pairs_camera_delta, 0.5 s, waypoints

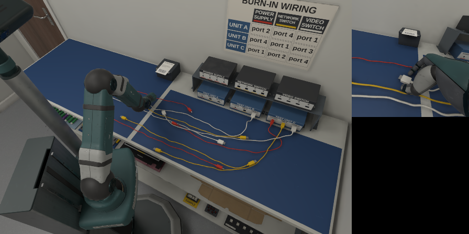R -168 -86 1294, -27 27 92, 70 -60 38, 19, tips 16 23 124, 15 72 125, 6 44 74. Base. Camera 1819, -10 -61 -78

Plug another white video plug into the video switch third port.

position x=+1 y=+1 z=+2 rotation rx=+0.1 ry=+0.2 rz=+0.0 grip=-5 thumb thumb_x=+0 thumb_y=+0 thumb_z=+0 index index_x=+0 index_y=-8 index_z=+0 middle middle_x=-1 middle_y=+0 middle_z=+0
